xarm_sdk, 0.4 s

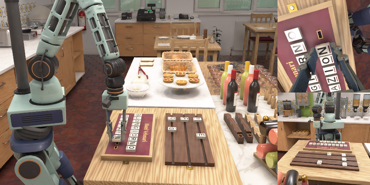R 295 -179 49, 0 0 -100, -95 30 0, 35. Base. Camera 131 -1329 629, 21 92 -33, 97 -22 -1
arm.set_servo_cartesian([295.2, -179.4, 49.4, 179.7, -0.1, -107.5])
arm.set_gripper_position(214)
base.move(0.0, 0.0, 0.0)

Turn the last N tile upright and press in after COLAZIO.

arm.set_servo_cartesian([296.4, -179.1, 43.2, 180.0, 0.0, -107.7])
arm.set_gripper_position(160)
base.move(0.0, -0.1, 0.0)
